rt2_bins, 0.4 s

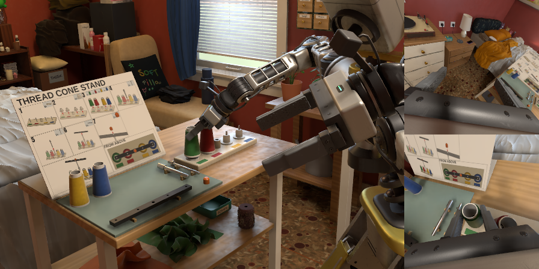R 440 -432 902, 71 -15 -69, -21 -98 0, 39. L 299 381 1184, 88 -9 -46, -3 -99 12, 110. Base. Camera 371 958 1407, 2 -94 -34, -100 -1 -4

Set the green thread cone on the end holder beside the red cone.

0 128 128 122 128 128 128 188 128 128 128 128 128 128 0 128 128 128
